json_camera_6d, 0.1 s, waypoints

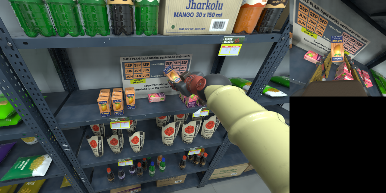R 161 -80 586, -9 -21 97, 80 -60 -6, 45. Base. Head -10 32. Camera 397, 0 -85 -53
{"arm": {"position": [0.161, -0.080, 0.586], "rotation": [-0.596, -0.771, -0.224, 0.798, -0.599, -0.059], "gripper": 0.045}, "base": [0.000, 0.000, 0.000], "head": [-0.174, 0.559]}

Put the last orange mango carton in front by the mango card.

{"arm": {"position": [0.137, -0.068, 0.575], "rotation": [-0.810, -0.547, -0.211, 0.575, -0.812, -0.103], "gripper": 0.036}, "base": [0.000, 0.001, 0.000], "head": [-0.176, 0.561]}
